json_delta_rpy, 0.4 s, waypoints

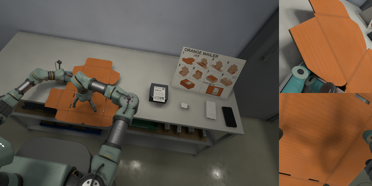R 505 -1 851, 1 5 -100, -100 5 -1, 140, tips 0 -81 147, 63 38 150, -67 41 148. L 713 136 837, 48 -79 -37, -11 -48 87, 29, tips 0 -33 131, 13 -13 155, -15 -8 155. Base. Camera 46 -313 1754, 55 0 -84, 13 -99 9

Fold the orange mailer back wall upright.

{"right": {"position": {"x": 4.2, "y": -25.4, "z": 12.4}, "rotation": {"roll": 11.7, "pitch": 7.1, "yaw": -29.9}, "grip": 1.00, "index": {"index_x": 7.7, "index_y": 3.1, "index_z": -3.1}, "middle": {"middle_x": -3.5, "middle_y": 0.1, "middle_z": -1.2}}, "left": {"position": {"x": 0.0, "y": -0.4, "z": -0.7}, "rotation": {"roll": 0.1, "pitch": 0.0, "yaw": 0.0}, "thumb": {"thumb_x": 0.0, "thumb_y": -0.4, "thumb_z": -0.2}, "index": {"index_x": 0.0, "index_y": 0.3, "index_z": 0.0}, "middle": {"middle_x": 0.1, "middle_y": 0.0, "middle_z": 0.0}}, "base": {"forward": -0.1, "left": 0.0, "turn_left": 0.0}}
